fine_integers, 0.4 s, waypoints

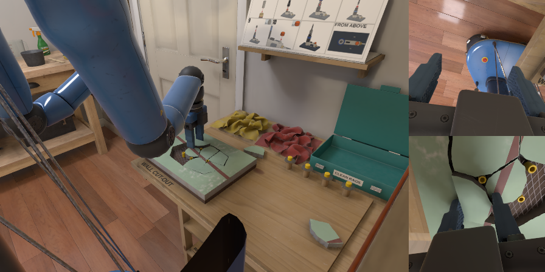R 494 -13 861, 0 0 -100, -100 -10 0, 42. L 400 260 911, 0 0 -100, 0 -100 0, 94. Base. Camera -60 -523 1318, 66 56 -50, 63 -78 -4
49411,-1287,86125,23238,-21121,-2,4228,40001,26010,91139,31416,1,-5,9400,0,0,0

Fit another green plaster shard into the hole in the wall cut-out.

49427,-1285,85932,23245,-21123,2,5728,40003,25997,91141,31417,1,-4,9400,-3,-4,-1
